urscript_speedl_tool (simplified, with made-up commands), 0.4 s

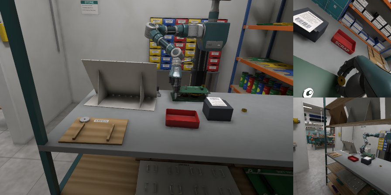R 200 372 1030, 0 100 0, -17 0 -99, 24, tips 13 27 125, 24 64 125, 6 67 126, -10 42 56, -22 41 51. Base. Camera 455, 1 39 92, 100 -2 0

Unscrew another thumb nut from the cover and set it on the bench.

speedl(in_tool([0.001, 0.003, 0.000, 0.00, 0.00, 1.98]), a=5)
rq_move(164)
set_thumb([0.002, -0.009, 0.000])
set_index([0.000, 0.015, 0.000])
set_middle([0.000, 0.013, -0.002])
set_ring([0.002, -0.002, 0.010])
set_little([-0.002, 0.000, 0.006])
set_base([0.000, 0.000, 0.000])
